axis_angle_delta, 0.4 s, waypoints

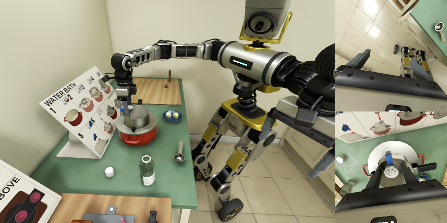R 574 -152 154, -1 -2 -100, -42 -91 2, 54. L 300 355 260, 0 0 -100, 0 -100 0, 110. Base. Camera 673 460 530, -37 -75 -55, -91 42 3

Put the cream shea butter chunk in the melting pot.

right position: 0.0 0.0 3.8
left position: 0.0 0.0 0.0
base: 0.0 0.0 0.0
